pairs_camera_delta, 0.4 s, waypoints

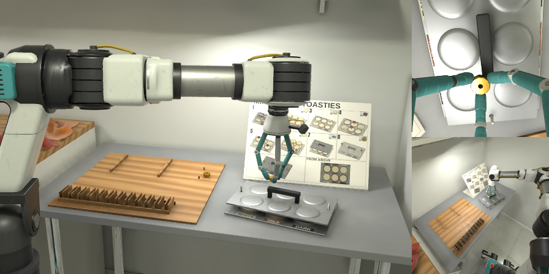R 206 123 1390, -2 95 33, -87 15 -47, 20, tips 0 -16 199, 14 8 199, -15 9 199. Base. Camera 1421, 1 -95 -32

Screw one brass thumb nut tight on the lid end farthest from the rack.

position x=+117 y=+26 z=-62 rotation rx=+0.1 ry=-18.6 rz=-6.8 grip=-14 thumb thumb_x=+0 thumb_y=+10 thumb_z=-3 index index_x=-13 index_y=-7 index_z=-5 middle middle_x=+15 middle_y=-9 middle_z=-6
